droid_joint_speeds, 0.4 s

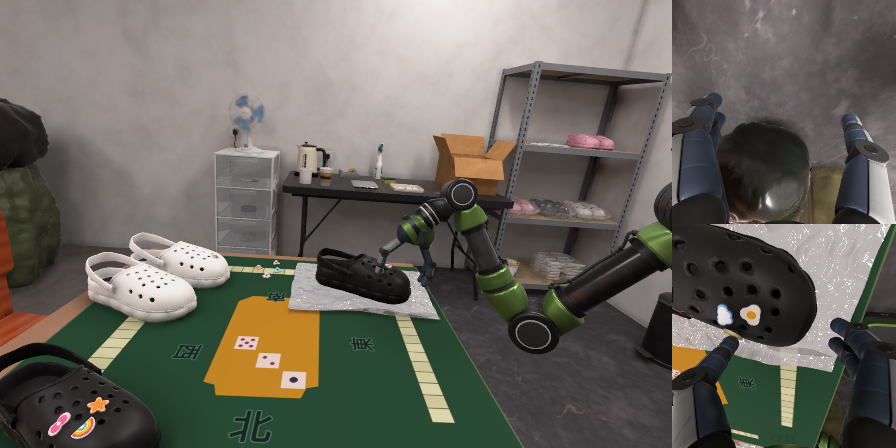R joints 31 28 120 28 -102 161, 556 -426 825, 18 2 -98, -98 -9 -18, 101, tips 0 -60 145, 12 58 147, -12 58 147. L joints 0 26 45 0 -99 0, 564 221 372, 20 0 -98, -98 0 -20, 126, tips 0 75 145, 12 -74 147, -12 -74 147. Torso joints 336. Camera 777 384 1192, -6 -95 -29, -100 3 8

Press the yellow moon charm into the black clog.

[0.00, 0.00, 0.00, 0.00, 0.00, 0.00, 0.23, 0.000, 0.003, 0.000, 0.000, 0.000, 0.000, 0.000, 0.000, 0.000, 0.00, 0.00, 0.01, 0.00, 0.00, 0.00, 0.00, 0.000, 0.000, 0.000, 0.000, 0.000, 0.000, 0.000, 0.000, 0.000, 0.000]
